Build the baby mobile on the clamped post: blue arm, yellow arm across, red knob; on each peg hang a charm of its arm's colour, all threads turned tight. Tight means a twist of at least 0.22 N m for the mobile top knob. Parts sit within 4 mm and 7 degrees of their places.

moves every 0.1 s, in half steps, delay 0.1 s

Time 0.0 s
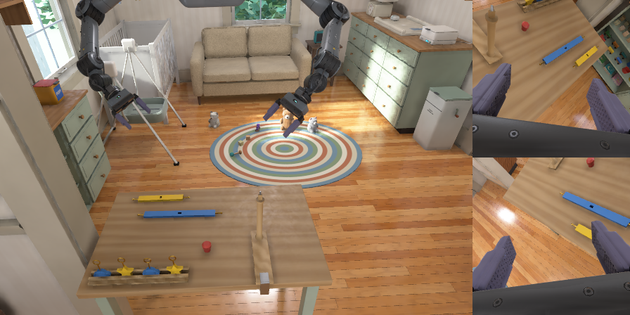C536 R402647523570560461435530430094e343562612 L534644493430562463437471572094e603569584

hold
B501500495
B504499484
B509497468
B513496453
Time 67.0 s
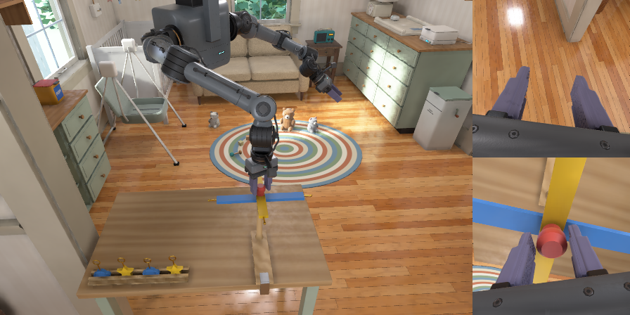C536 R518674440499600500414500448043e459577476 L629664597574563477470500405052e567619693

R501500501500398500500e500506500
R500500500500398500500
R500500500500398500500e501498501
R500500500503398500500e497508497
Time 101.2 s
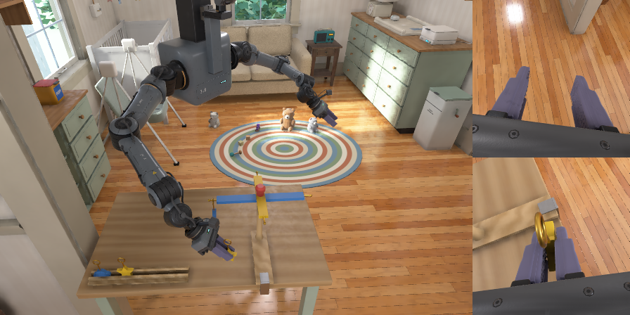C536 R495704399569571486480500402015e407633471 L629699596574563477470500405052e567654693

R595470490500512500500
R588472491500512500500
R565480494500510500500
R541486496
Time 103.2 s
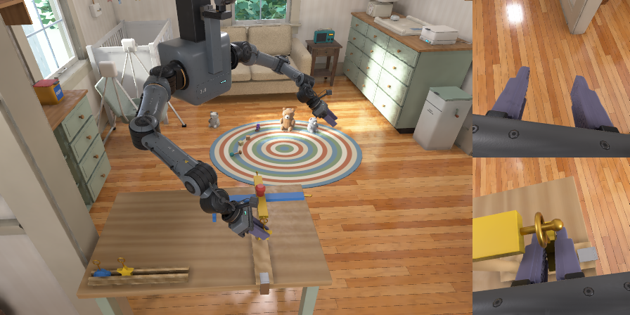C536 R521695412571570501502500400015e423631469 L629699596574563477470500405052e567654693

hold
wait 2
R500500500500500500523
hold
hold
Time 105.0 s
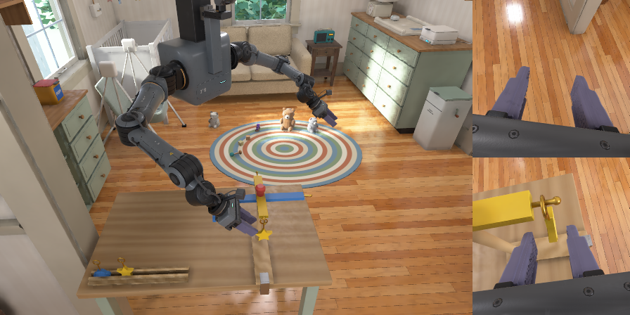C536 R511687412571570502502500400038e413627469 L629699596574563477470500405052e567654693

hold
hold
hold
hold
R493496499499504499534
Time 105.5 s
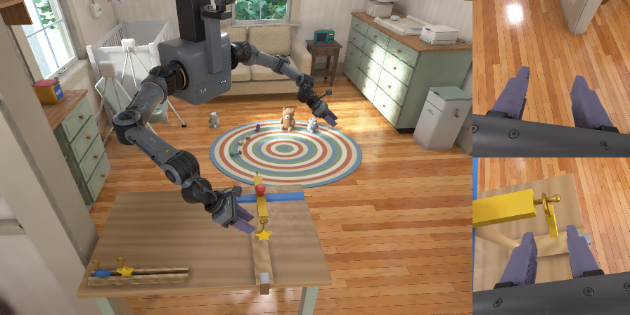C536 R509684412571570502503500400038e411625469 L629699596574563477470500405052e567654693

R483492497499512499500
R466486497499522499500
R453482496497530497500
R441482494497534497500
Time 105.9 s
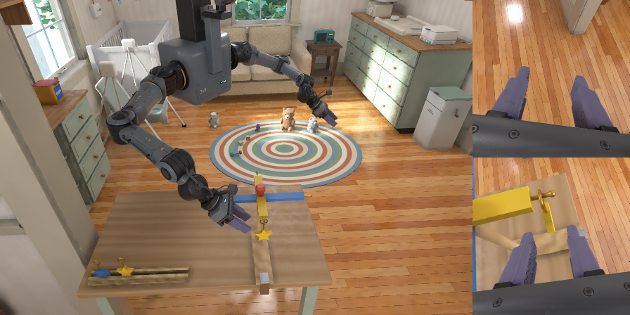C536 R505683412572570495493499400046e404626471 L629699596574563477470500405052e567654693

R434484493497534497500
R425488493497534497500
R419494493497534497500
R412500495497536497500
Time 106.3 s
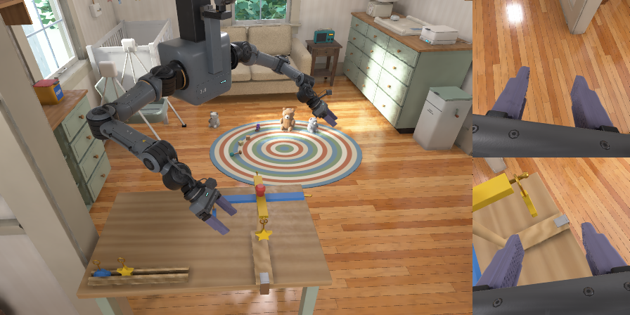C536 R493679411570568477471497404072e386623477 L629699596574563477470500405052e567654693

R407504495499536496500
R402510493497534494500
R400514493497534497500
R398518495497536497500
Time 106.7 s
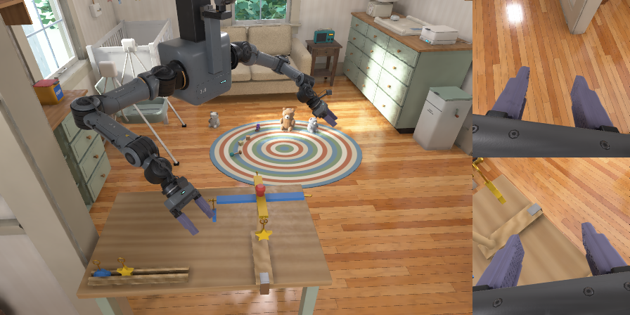C536 R470680409561565455443497418072e370618487 L629699596574563477470500405052e567654693

R398520495497536497500
R397522496497534497500e459482544
R397526496497534497500e465486541
R400530496497536497500e475488531
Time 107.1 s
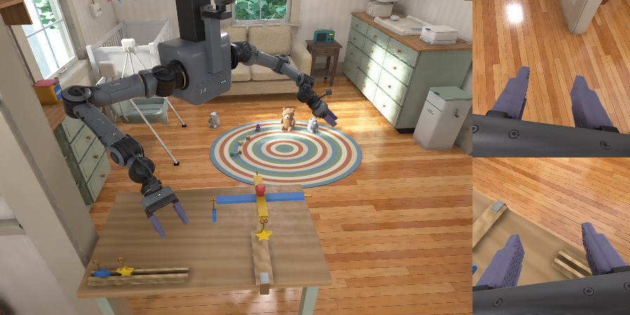C536 R447684408548563439423497436072e360613497 L629699596574563477470500405052e567654693

R402534496497536497500
R407536495497536497500
R411538496497536497500
R418538497496536499500
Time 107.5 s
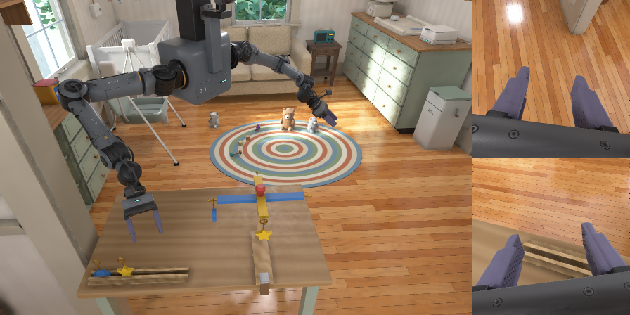C536 R425691407531561427408498460072e355610503 L629699596574563477470500405052e567653693

R425542499496534499500
R435542497497534497500
R443540497497532497500
R460530500497524497500
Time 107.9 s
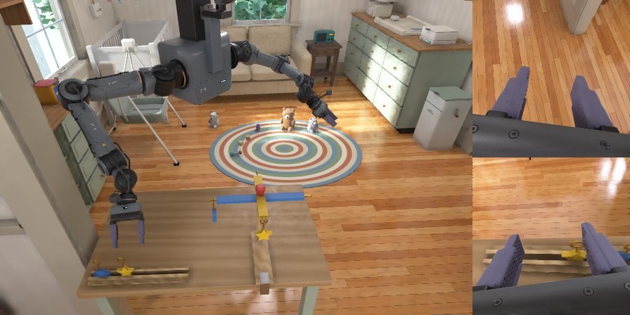C536 R408700407511558419401499486072e355611503 L629699597574563477470500405052e567653693

R476520501499516499500
R489510500
hold
hold
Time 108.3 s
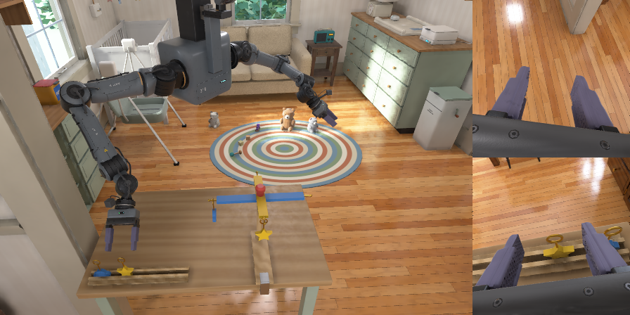C536 R402705407501557418400500499072e357612501 L629699596574563477470500405052e567653693

hold
hold
R500512497
R500528492
R499552484e523530472
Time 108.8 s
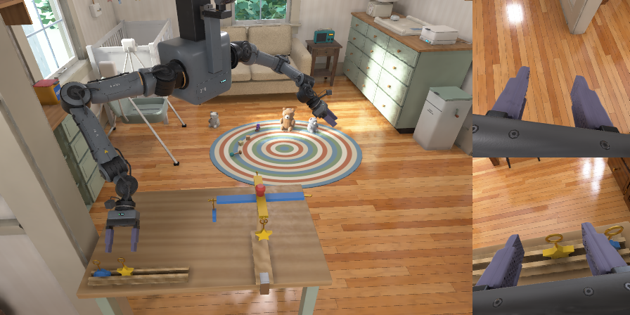C536 R402707406501557418400500499072e357612500 L629699596574563477470500405052e567653693

R499568482
R500572480
R499566482
R501550487
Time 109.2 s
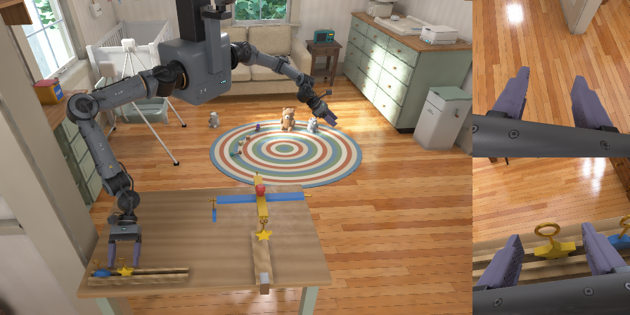C536 R402722402501557418400500499072e364619493 L629699596574563477470500405052e567654693

R500532492
R499514496
hold
R499500501
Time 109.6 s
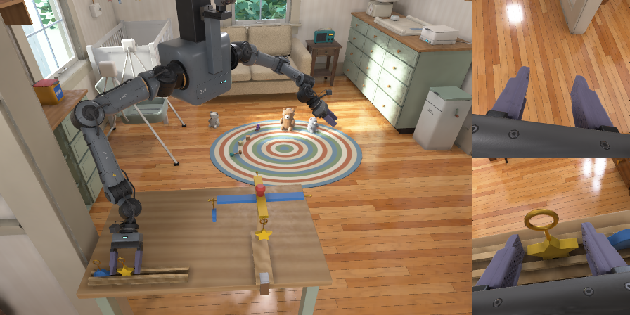C536 R402728400501557418400500499072e369624488 L629699596574563477470500405052e567654693

R501500501501500501460
R501500501501500501460
R500500500500500500460
R499500499
R500500500500500500460
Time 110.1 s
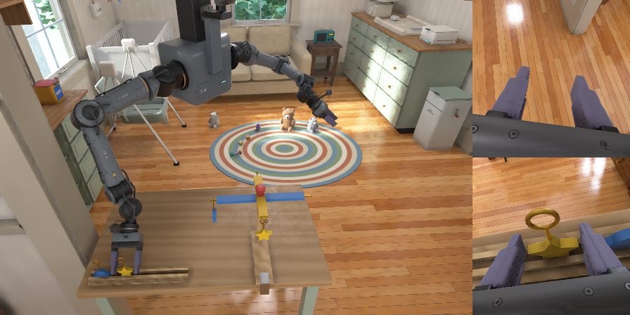C536 R402728401501557418400500499060e369623488 L629699596574563477470500405052e567654693

R500500500500500500490
R500500500500500500490
R500500500500500500490
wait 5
R500484500
R500464500
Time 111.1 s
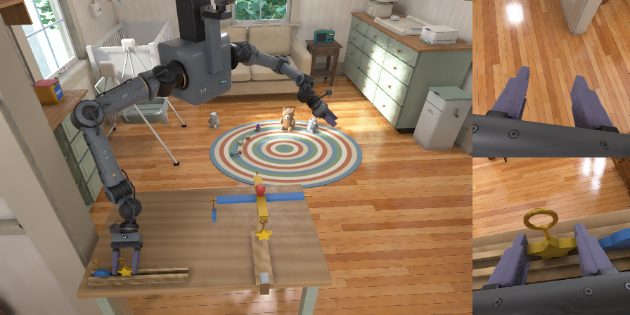C536 R402728401501557418400500499056e369624488 L629699596574563477470500405052e567654693

R499436499
R499414499
R499402499
R500406500e460474545
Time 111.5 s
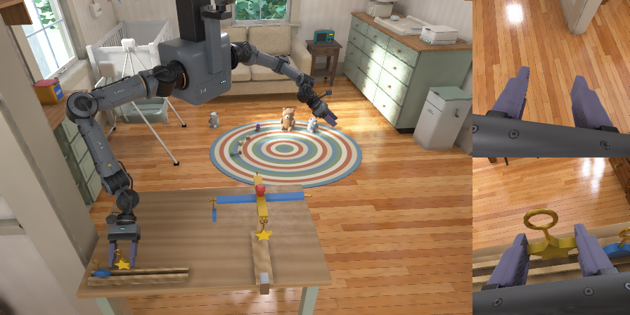C536 R402715401501557418400500499056e362617494 L629699596574563477470500405052e567654693

R500428500
R500454500
R501480499
R501494499
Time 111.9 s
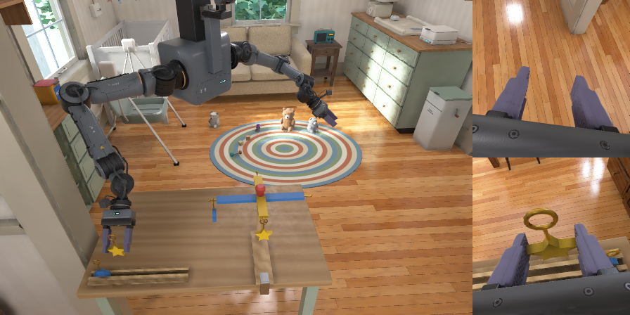C536 R401699401501557418400500499056e356613502 L629699596574563477470500405052e567653693

hold
hold
hold
B502504495
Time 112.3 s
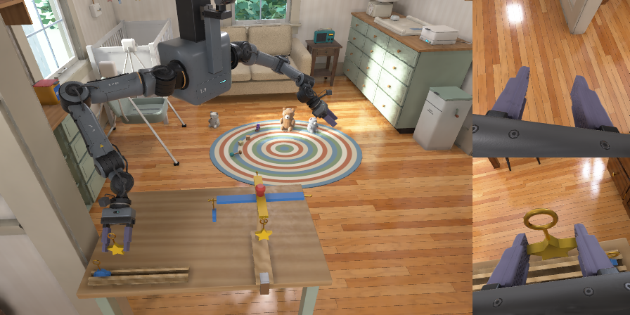C536 R402698401501557418400500499056e356613502 L629699596574563477470500405052e567653693

B505512487
B509520478
B512528469
B516535461
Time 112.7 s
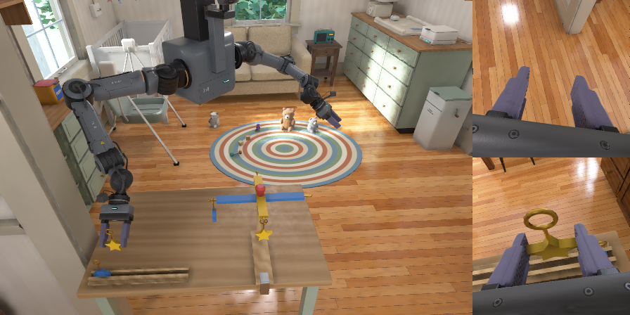C536 R398698406497557418400500503056e357613508 L634699591573563473465500406052e574653691

B520541453
B523547447
B525552441
B527555437
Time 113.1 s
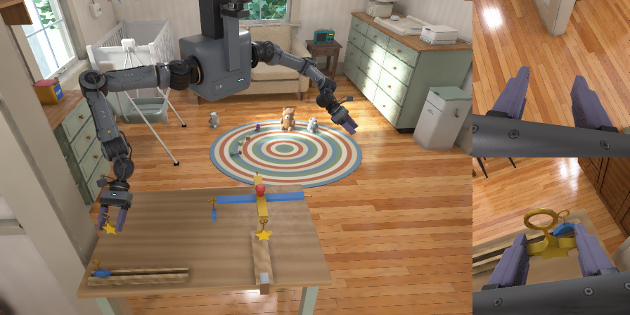C536 R388698425485557420402500518056e362613531 L650699572568563463452500412052e604653681

B529558433
B530560431
B530561430
B530561430
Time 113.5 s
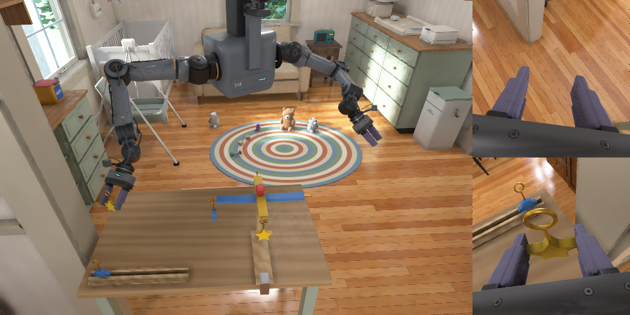C536 R380698453468557424408500538056e376613561 L666699543559563450435500424052e643653659

B530559432
B529557435
B526554439
B524549443
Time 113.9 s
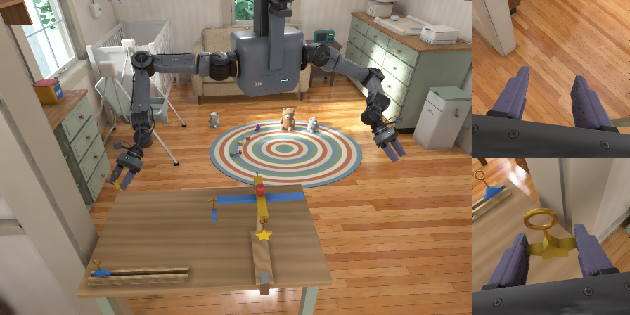C536 R378698482453557433418500557056e396613589 L676699510547563439420500440052e678653629

R496500501500502500500 B521544449
R496498499 B518538456
B515532464
B511525472
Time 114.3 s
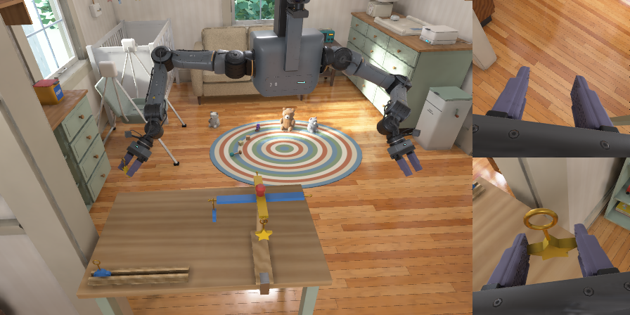C536 R379698501444557440427500568056e415613607 L679699488538563433413500451052e699653601

B507517481
B504508490
hold
hold
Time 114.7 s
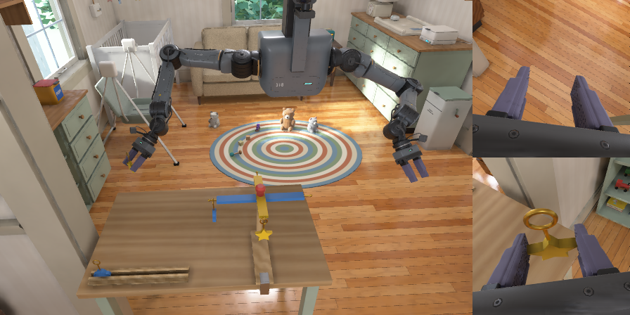C536 R381698510440557444431500573056e424613613 L679699478534563430410500457052e707653589

hold
hold
hold
hold
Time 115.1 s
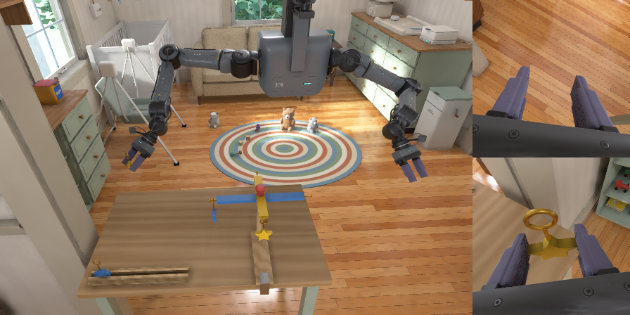C536 R380698510441557444431500573056e423613613 L679699478534563430410500457052e706653589

hold
hold
hold
R516498496500498500500
R537496491500494500500
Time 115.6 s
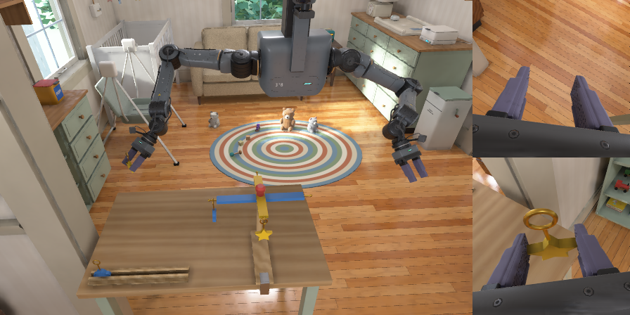C536 R380698510441557444431500573056e423613613 L679699478534563430410500457052e707653589

R565494486500488500500
R588490480500484500500
R599488477500482500500
R605488477500480500500e500504503
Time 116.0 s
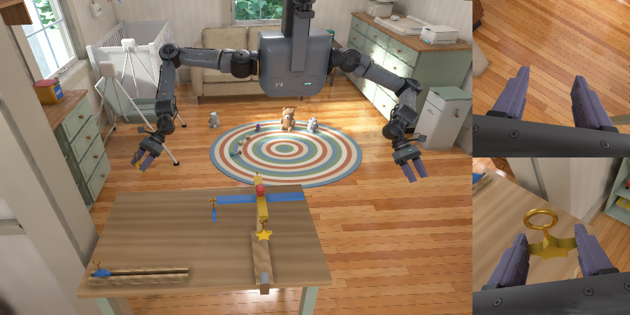C536 R394696507445557439426500567056e424612614 L679699478534563430410500457052e707653589

R606490476500480500500
R606490476500482500500
R606490476500482500500
R606488476499482499500
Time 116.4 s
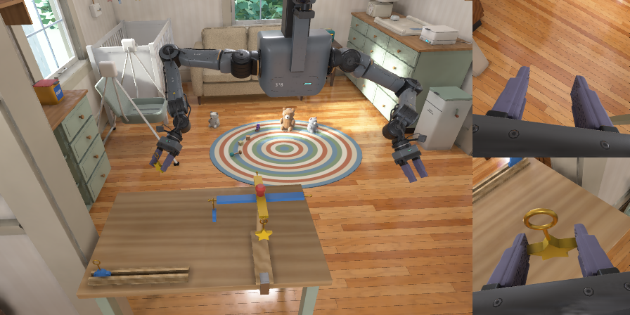C536 R414694502453557433418499557056e423612612 L679699478534563430410500457052e707653589

R606488476499480499500
R605488477500480500500
R605490477500482500500
R606488476500482500500
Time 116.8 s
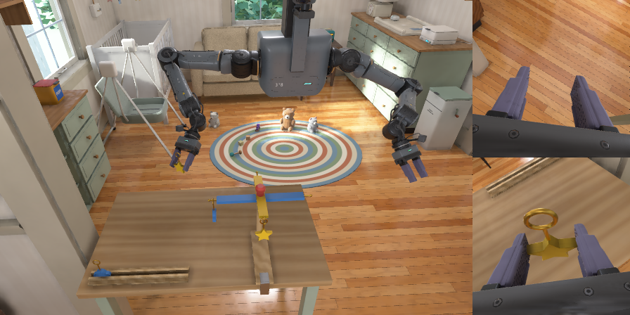C536 R441691497465557426410500543056e422615606 L679699478534563430410500457052e707653589

R607488477500480500500
R606488479500480500500
R605490477501482499500
R606488476501482499500
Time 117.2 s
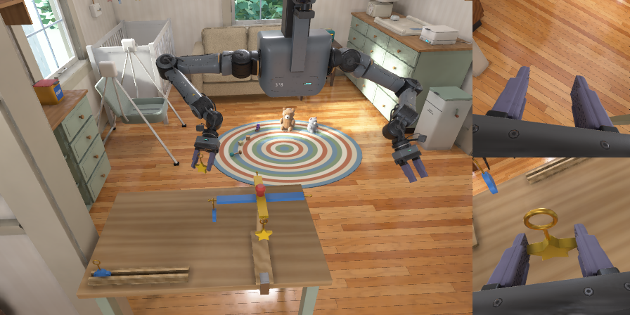C536 R464689492476557421404500529056e422619595 L679699478534563430410500457052e707653589

R607488477500480500500
R606490479500480500500e521522411
R606490479500482500500
R605486477500482500500
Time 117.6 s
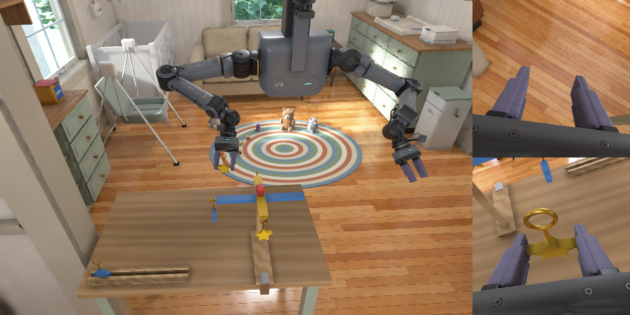C536 R488686487488557419401500514056e425626576 L679699478534563430410500457052e707654589

R603490479500482500500
R595490481500484500500
R572492487500488500500
R545496491500492500500
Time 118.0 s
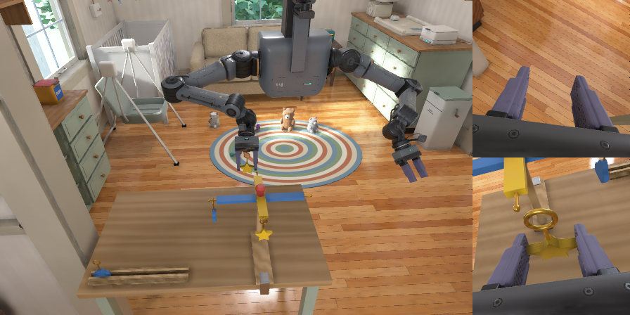C536 R511683482499557418400500501056e435630554 L679699478534563430410500457052e707654589

R521500496
hold
hold
hold
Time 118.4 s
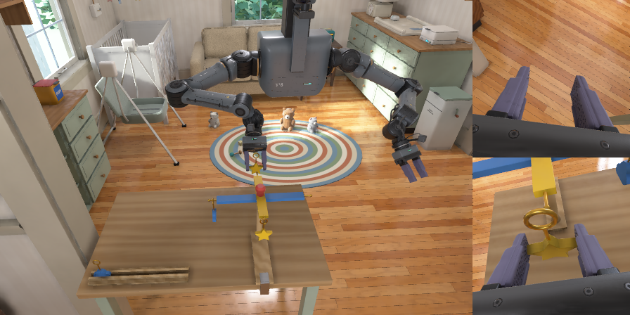C536 R517683480502557418400500498056e439631548 L679699478534563430410500457052e707654589

R499512493
R500528483
R500542475e492504511
R500546469500498500500
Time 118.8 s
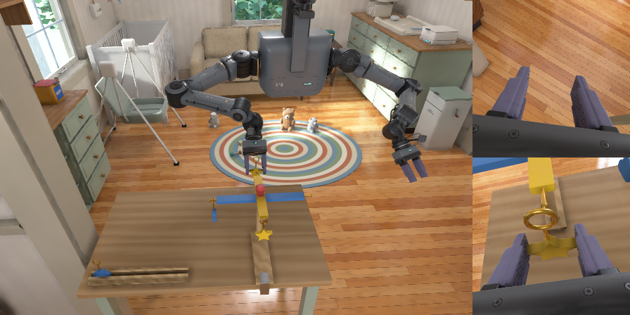C536 R517686479502557418400500498056e438633550 L679699478534563430410500457052e707654589

R500534463
R500520463
R503508463
R503502466
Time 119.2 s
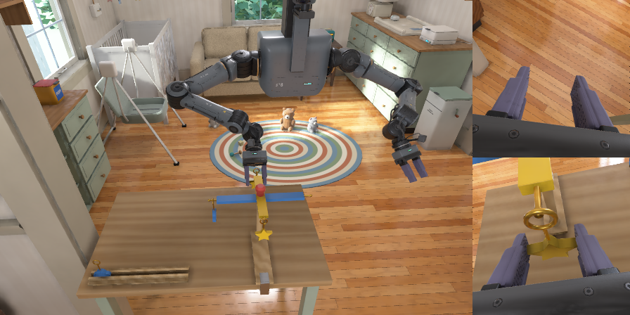C536 R517694470502557418400500497056e439633549 L679699478534563430410500457052e707653589

R501506476
R500510489
R500508497
hold
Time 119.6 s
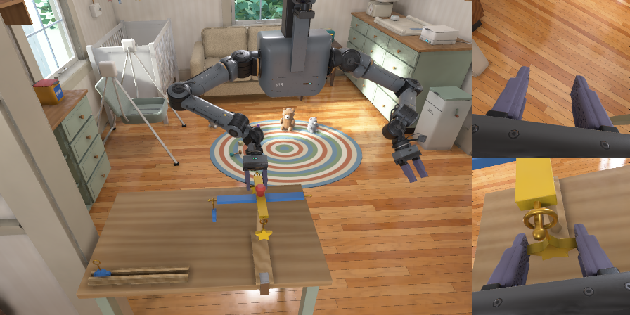C536 R517696465502557418400500497056e440634547 L679699478534563430410500457052e707654589

R500500500
hold
R500500500500500500526
hold
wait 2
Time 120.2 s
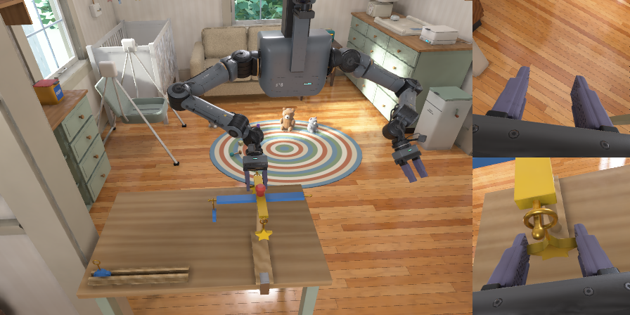C536 R517696465502557418400500497056e440634547 L679699478534563430410500457052e707653589

hold
hold
R500498503
R500492511
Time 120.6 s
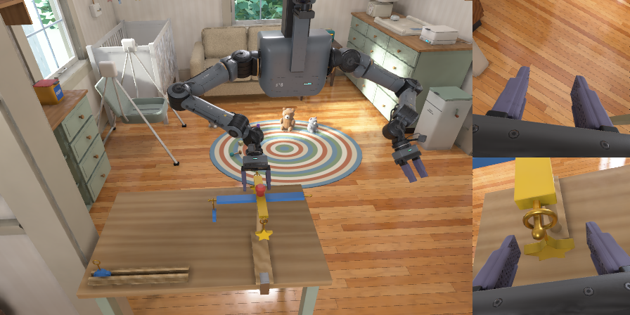C536 R517696465502557418400500497082e440634547 L679699478534563430410500457052e707653589

R500482525
R497468545
R497460559
R497466551499502501500
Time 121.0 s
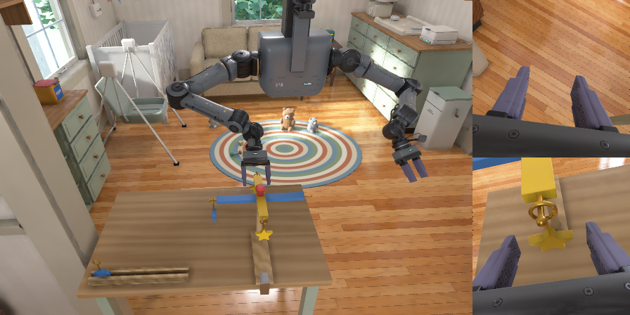C536 R517692471503557418400500497082e438633550 L679699478534563430410500457052e707653589

R499476533
R500488514
hold
hold
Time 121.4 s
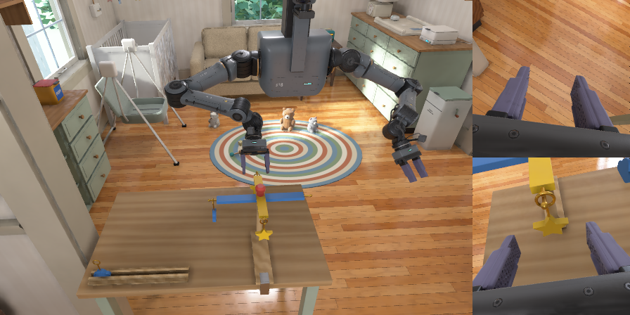C536 R517686479502557418400499498082e438633551 L679699478534563430410500457052e707653589

hold
hold
L500486500
L500468500
L499444499
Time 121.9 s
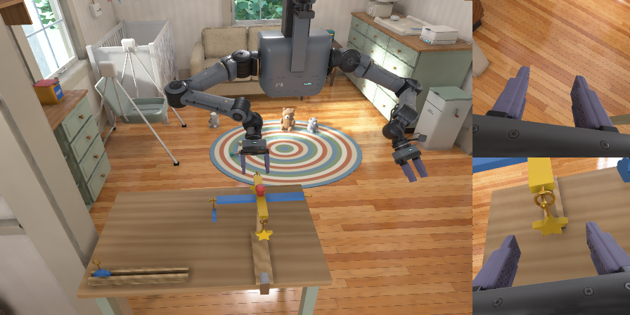C536 R517686479501557418400499498082e438633550 L679698478534563430410500457052e706654589

L499424499
L501420499e486508452
L501426499e498476448
L499432499e517436452
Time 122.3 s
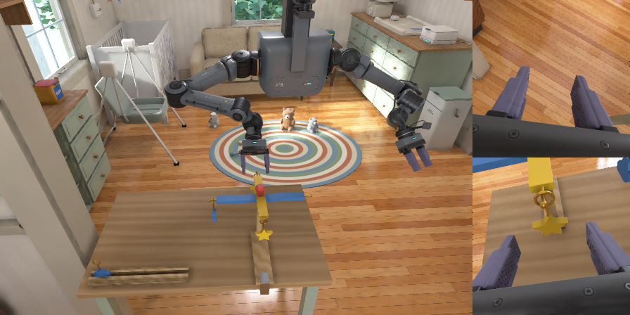C536 R517686479501557418400499498082e438633550 L678683478533563430410500457052e704656582

R501500501 L501442499e527406465
L503454500e524406479
L503458503e517418489
L501458501e513426493
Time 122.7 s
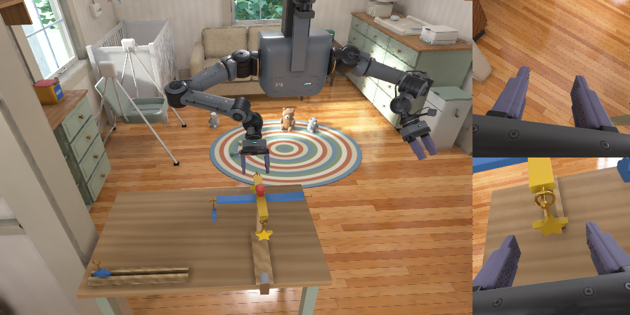C536 R517686479501557418400499498082e438633550 L678671478534563430410500457052e708638575

L500462500e508440494
L500470500e506454497
L500484500e503472500
hold
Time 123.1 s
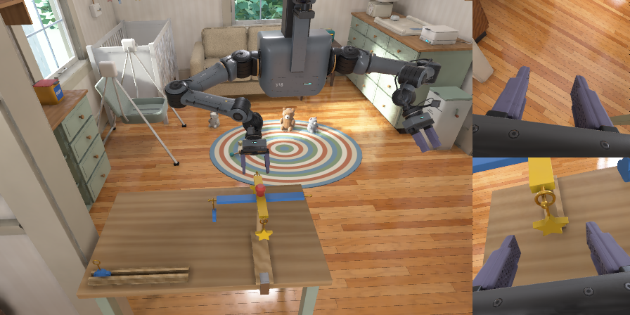C536 R517686479502557418400499498082e438633550 L679662478534563430410500457052e710625573

hold
hold
B500499498
B502491489
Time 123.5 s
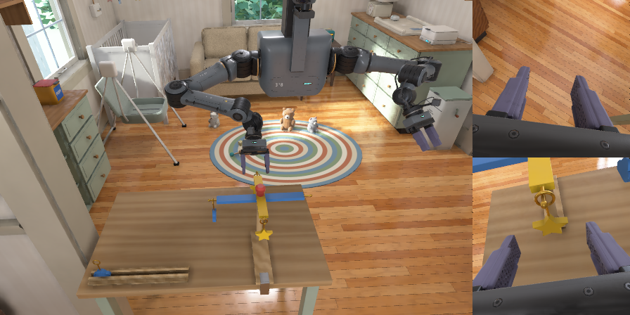C536 R517686479501557418400499498082e438633550 L679662478534563430410500457052e710624574

B504478474
B505464457
B506454444
B507447437
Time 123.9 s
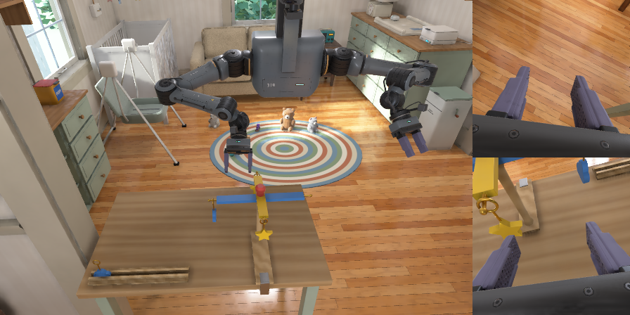C536 R493686483493557418400499508082e425633559 L654661466526563427406500466052e698624562

L499500501 B507446436
B506449439
B505457447
B505468460
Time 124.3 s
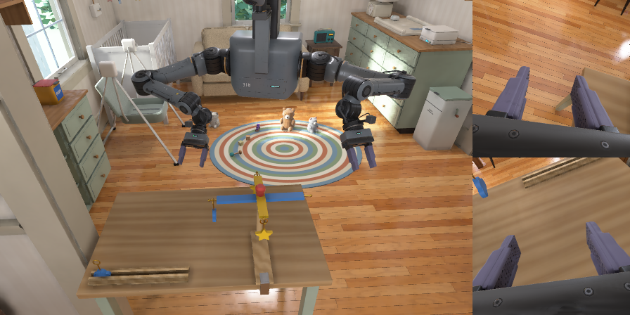C536 R446686497478557421404499526082e394633585 L601662449512563424401500484052e663624534

B503481477
B502492490
B505491487
B511481472
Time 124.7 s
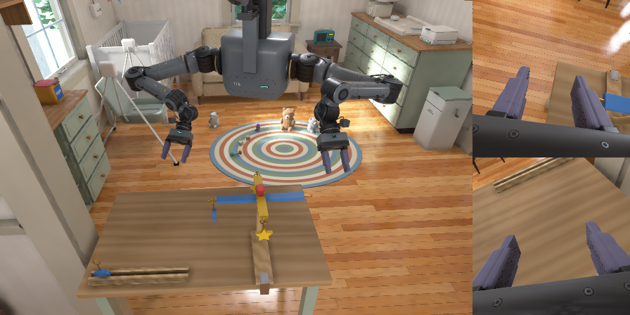C536 R432686504473557422406499533082e383633598 L583662446507563423400500491052e646624525

B517468455
B522458442
B524453436
B524452435
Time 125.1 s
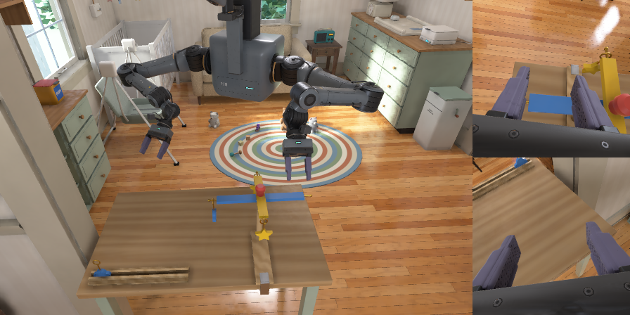C536 R401686517461557427412499547082e369633614 L541661437495563423400500506052e621624508

B523455439
B520462447
B515472460
B509484477
